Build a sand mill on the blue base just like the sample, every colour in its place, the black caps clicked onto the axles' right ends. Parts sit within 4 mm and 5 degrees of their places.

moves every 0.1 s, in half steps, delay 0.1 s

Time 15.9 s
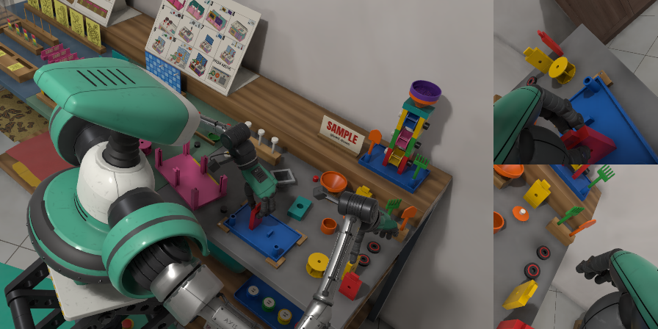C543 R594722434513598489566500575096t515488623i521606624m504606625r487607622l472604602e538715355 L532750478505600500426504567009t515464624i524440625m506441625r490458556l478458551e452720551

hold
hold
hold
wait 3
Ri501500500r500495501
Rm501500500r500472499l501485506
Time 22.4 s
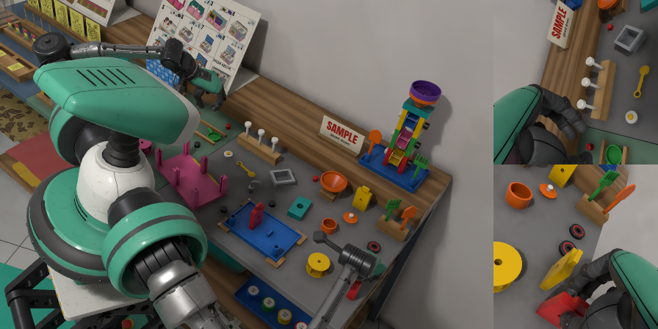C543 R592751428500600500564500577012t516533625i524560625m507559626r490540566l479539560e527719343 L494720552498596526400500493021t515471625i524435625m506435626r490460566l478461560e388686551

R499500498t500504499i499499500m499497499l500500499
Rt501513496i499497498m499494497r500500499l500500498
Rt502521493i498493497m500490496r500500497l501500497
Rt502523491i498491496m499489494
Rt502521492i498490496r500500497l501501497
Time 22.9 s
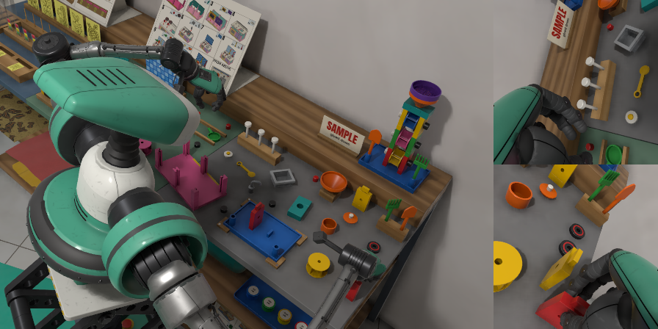C543 R592751428500600500564500577009t516534624i523559625m507558626r490540564l479539558e527719343 L494720552498596526400500493021t515471625i524435625m506435626r490460566l478461560e388686551

Rr500500497
Rm500489495l500500498
Rr500500497l500500498
hold
R500490500r500501497l500501498
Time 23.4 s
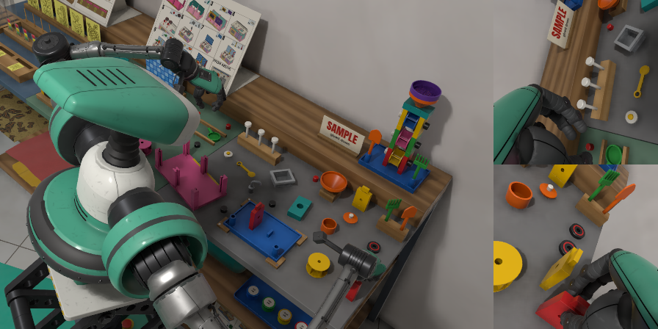C543 R592751428500600500564500577009t516534624i523559625m506557625r491540559l479540554e527719343 L494720552498596526400500493021t515471625i524435625m506435626r490460566l478461560e388686551

R500472500
R490454499500496500500
R466446495498482501500t501520493r499501499l500501498
R441446496500466500500
R421450505501450502500
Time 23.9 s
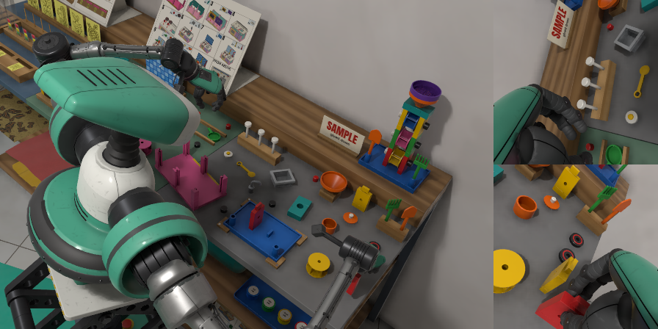C543 R588742428500600500557500582009t516534624i523559625m506557626r490541557l478541551e527716342 L494720552498596526400500493021t515471625i524435625m506435626r490460566l478461560e388686551

R409458520501440502500t501521492r500502499
R407466535499436503500
R411476547499436503500
R416484555501434502500
R421492562501434502500
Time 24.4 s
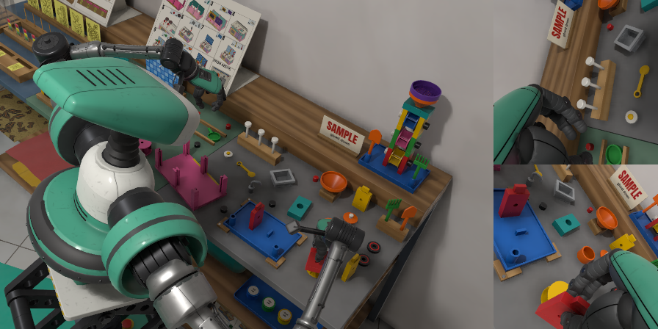C543 R564733437501600499502501600009t515534624i523559625m506557626r490543556l478542551e529716344 L494720552498596526400500493021t515471625i524435625m506435626r490460566l478461560e388686551

R425498569502436503500
R431504575500436504500
R438512579501436502500
R447522586501436502500
R459532590501438502500
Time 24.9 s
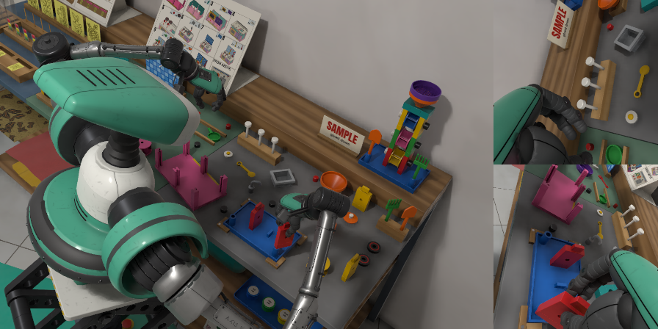C543 R548734454500600500452500588009t515534624i523559625m506557626r490543556l478542551e538725362 L494720552498596527400500493021t515471625i524435625m506435626r490460566l478461560e388686551

R472536585500446500500
R487536568500460500500
R498528543503474501500
R501514521503488501500t500521492i499490497
hold
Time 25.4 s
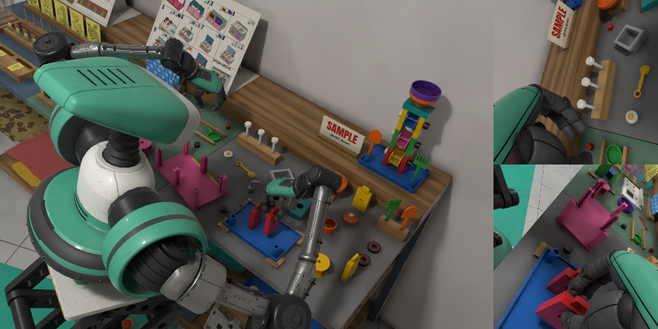C543 R543743471499600499423500564009t515534624i523559625m506557626r490543556l478542551e542729386 L494720552498596526400500493021t515471625i524435625m506435626r490460566l478461560e388686551

hold
hold
R500502500502500499500
R502506499503496498500
R501508497504492500500
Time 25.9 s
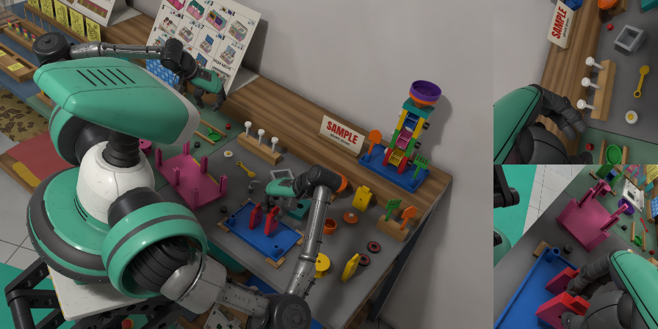C543 R543743471500600501422500563008t515534624i524558625m506558626r490543556l478542551e542729386 L494720552498596526400500493021t515471625i524435625m506435626r490460566l478461560e388686551

R501508497
R500510500503496501500
R500510500
R500510500
R500510500
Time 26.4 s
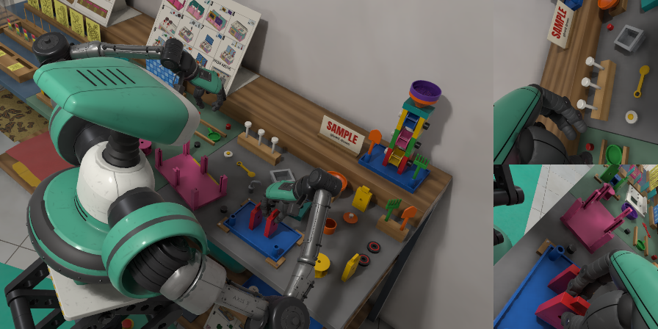C543 R543746471500600503420498560008t515534624i524558625m506558626r490543556l478542551e541730386 L494720552498596526400500493021t515471625i524435625m506435626r490460566l478461560e388686551

R500510500
R499510498
R499510498
R500510500
R500508500
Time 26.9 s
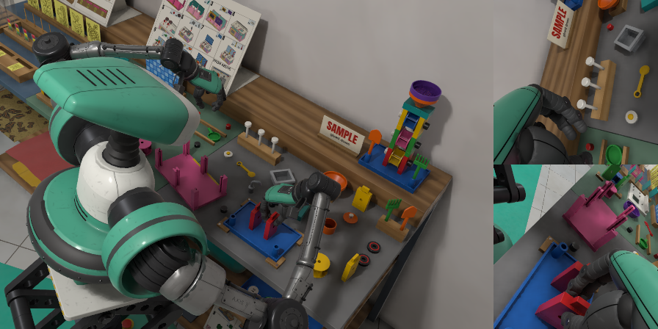C543 R543748471500600503420498560008t515534624i524558625m506558626r490543556l478542551e540731385 L494720552498596526400500493021t515471625i524435625m506435626r490460566l478461560e388686551

hold
hold
R500500500
hold
hold
R500500500
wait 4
Rt501517494i499492497m499491496
Rt500506498i500497499m500496499
Rt500499500i500501500m500501500
Rt500499500m500501500
Rt500499500i500502500m500502500
Rt500498500i500502500m500502500
Rt500496500i500505500m500506500r500499501l500500501
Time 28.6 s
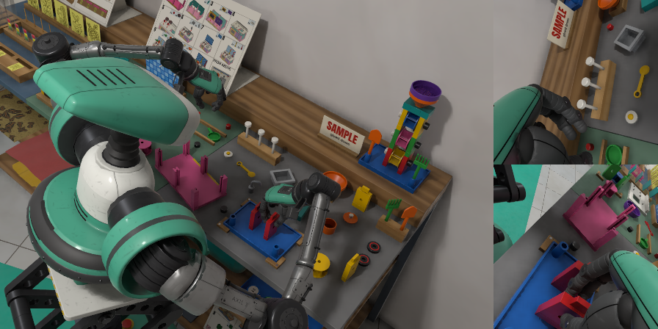C543 R544749471500600503420498560014t515531624i524561625m506560626r490543556l478542551e540732385 L494720552498596526400500493021t515471625i524435625m506435626r490460566l478461560e388686551

Rm500505499r500498504l500499504
Rt500499500r500499503l501497504
Rr500498506l500499504
Rr500500504l500500503
Rr500500504l500500503
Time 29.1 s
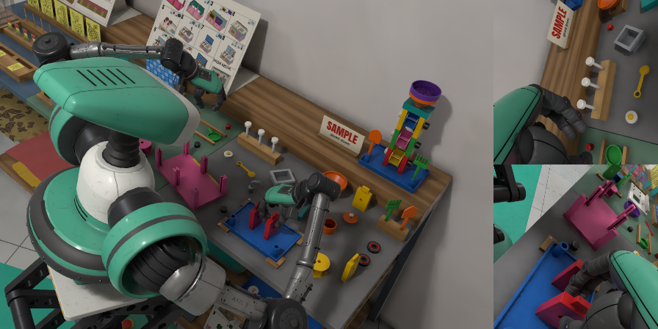C543 R544749471500600503420498560021t515529624i524565625m506565625r490541562l478540555e540732385 L494720552498596526400500493021t515471625i524435625m506435626r490460566l478461560e388686551

Rr500500502
Rr500500502l500500502
R500496500r500500502
R500480500r500499501l501500501
R500460500r500499501
R500450500
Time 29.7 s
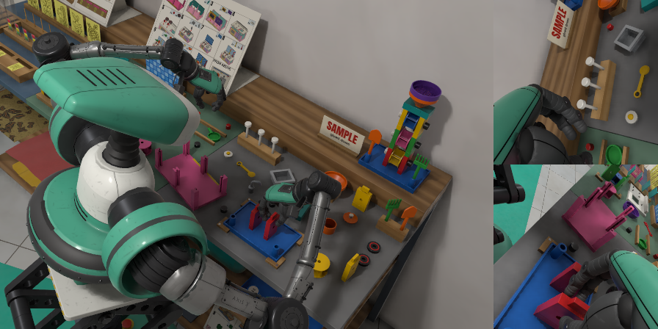C543 R544746471500600503420498560021t515529624i524565625m506565625r490540566l479540559e541731385 L494720552498596526400500493021t515471625i524435625m506435626r490460566l478461560e388686551

R500450500
R500466500
hold
hold
hold
Rt500499500i500501500m500499500
